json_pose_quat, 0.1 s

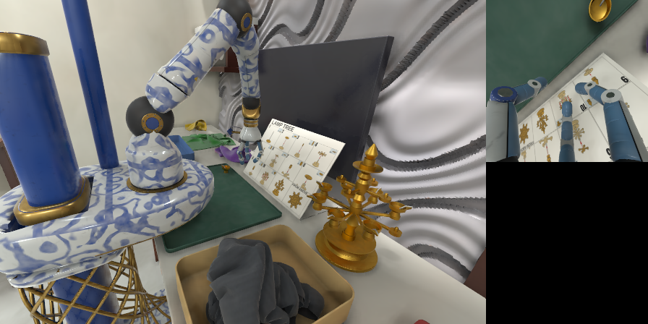R 459 168 899, 3 1 -100, 96 27 3, 44, tips 0 -43 147, 20 12 147, -20 12 147. Base. Camera -2 -592 1255, 45 80 -39, 88 -48 4
{"arm": {"position": [0.459, 0.168, 0.899], "rotation": [0.008, 0.604, 0.797, 0.010], "gripper": 0.044, "thumb": [0.000, -0.043, 0.147], "index": [0.020, 0.012, 0.147], "middle": [-0.020, 0.012, 0.147]}, "base": [0.000, 0.000, 0.000]}

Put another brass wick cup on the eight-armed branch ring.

{"arm": {"position": [0.443, 0.224, 0.879], "rotation": [0.004, 0.547, 0.837, 0.008], "thumb": [0.000, -0.044, 0.146]}}
